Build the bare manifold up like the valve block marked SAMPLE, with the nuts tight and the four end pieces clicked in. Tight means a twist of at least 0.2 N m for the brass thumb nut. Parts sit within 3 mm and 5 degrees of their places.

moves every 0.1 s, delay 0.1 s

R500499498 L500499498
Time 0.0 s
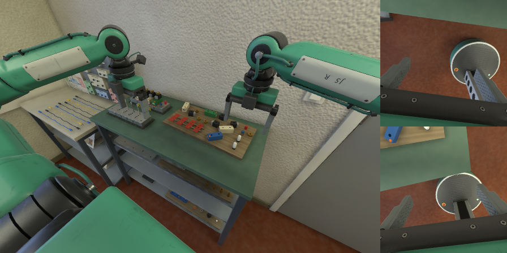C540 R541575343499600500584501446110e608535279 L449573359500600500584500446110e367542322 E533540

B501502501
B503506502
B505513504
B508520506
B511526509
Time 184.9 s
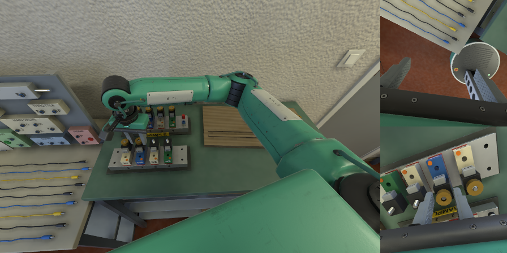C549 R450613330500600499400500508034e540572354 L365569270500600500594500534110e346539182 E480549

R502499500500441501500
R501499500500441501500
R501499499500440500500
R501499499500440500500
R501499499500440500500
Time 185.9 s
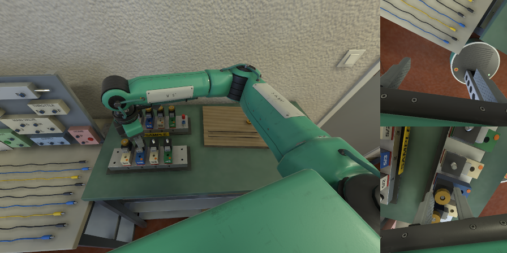C549 R450613330500600500564499423034e540566355 L365569270500600500594500534110e346539182 E480549

R502500499500441501500
R502499499500440500500
R501499499500440500500
R501499499500440500500
R501499500500441500500
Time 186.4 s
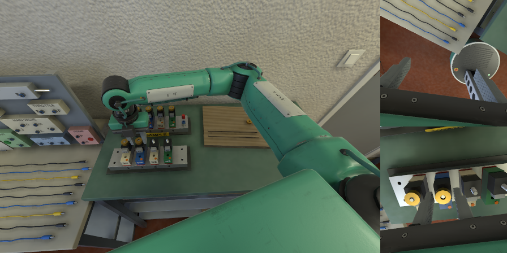C549 R451613330500600500599500512034e540564355 L365569270500600500594500534110e346539182 E480549

R501499500500441500500
R501499499500440500500
R501499499500440500500
R501499499500449500466
R501499500500490500500
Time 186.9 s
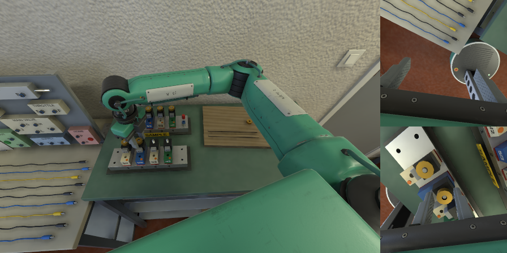C549 R450613330500600500522500598034e540563355 L365569270500600500594500534110e346539182 E480549

R502499499500534500500
R502499498500556500500
R502499498500560500500
R502499498500560500500
R502499498500560500500
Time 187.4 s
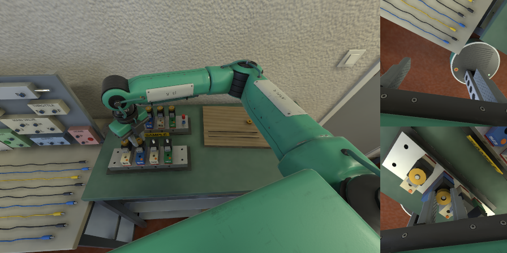C549 R451613331500600500565500576023e540563355 L366569270500600500594500534110e346539182 E480549

R502499498500561500500
R501499498500561500500
R501499498500560500500
R501499498500560500500
R501499498500560500500
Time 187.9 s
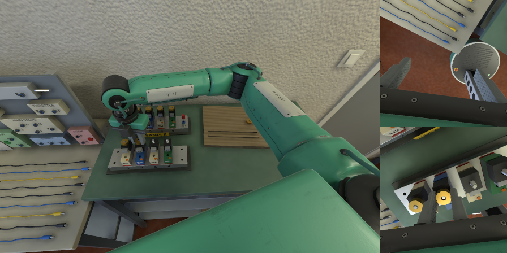C549 R450613331500600500599500485023e540565355 L366569270500600500594500534110e346539182 E480549

R501499498500560500500
R501499498500561500500
R501499498500561500500
R501499498500560500500
R501499498500557500500
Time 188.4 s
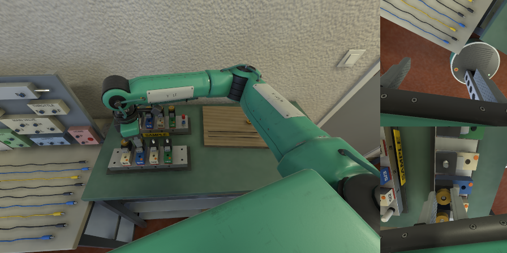C549 R450613331500600500519500402023e540567355 L365569270500600500594500534110e346539182 E480549

R501499498500544500500
R501499498500529500500
R501499498500522500500
R501499498500520500500
R501499498500520500500
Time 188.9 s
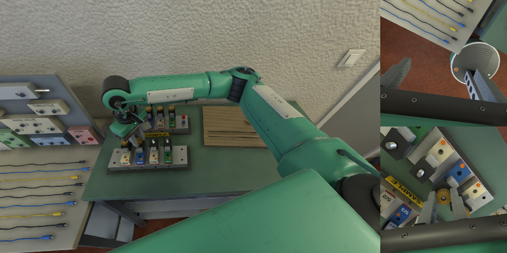C549 R450613330500600500449500414023e540568355 L365569270500600500594500534110e346539182 E480549

R501499498500523500500
R501499498500537500500
R501499498500551500500
R501499499500558500500
R501499499500560500500
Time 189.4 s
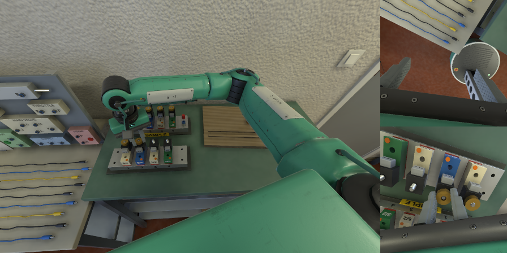C549 R450613330500600500414500449023e540570355 L365569270500600500594500534110e346539182 E480549

R501499499500561500500
R501499499500558500500
R501499499500543500500
R501499499500528500500
R501499499500521500500
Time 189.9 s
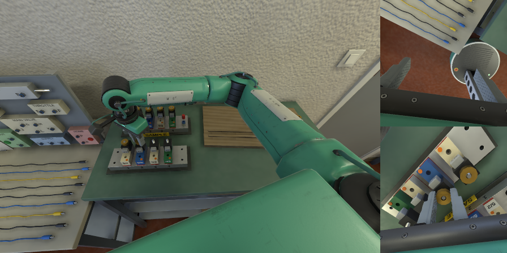C549 R450613331500600500414500551023e540573354 L365569270500600500594500534110e346539182 E480549

R502499499500519500500
R502499499500519500500
R502499499500518500500
R502499499500511500500
hold
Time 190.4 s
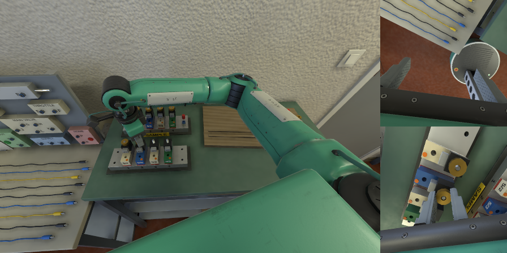C549 R451613330500600500443500582023e540574354 L365569270500600500594500534110e346539182 E480549

hold
R501499499500475500511
R501499499500450500500
R502499499500441500500
R502499499500441500500
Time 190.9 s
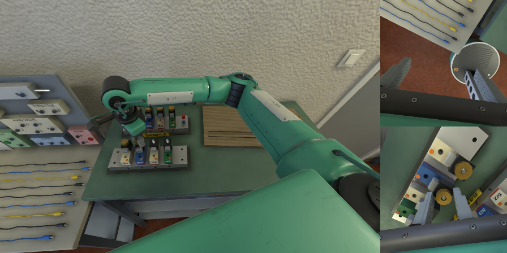C549 R450613330500600500420500560034e540573354 L366569270500600500594500534110e346539182 E480549

R501499499500440500500
R501499499500440500500
R501499500500441500500
R501499500500441500500
R501499499499440500500
